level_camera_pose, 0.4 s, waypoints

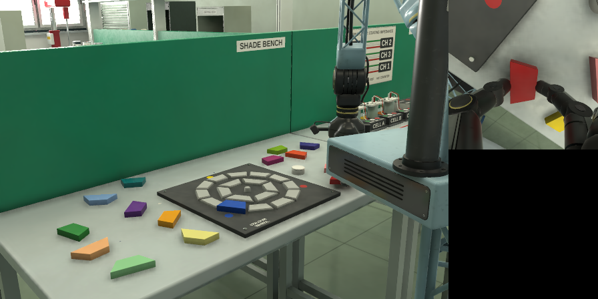R 339 470 1295, 0 100 2, 14 -2 99, 37, tips 0 -31 177, 30 125 157, 0 29 179, -30 125 157. Base. Camera 496, -1 29 96, 100 3 0
R585618574500600502514498599037t500500500i500500500m500500500r500500500 B500500500

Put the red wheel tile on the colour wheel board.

R575608572499600502470498595022t500505498i500501500m500488497r500501500
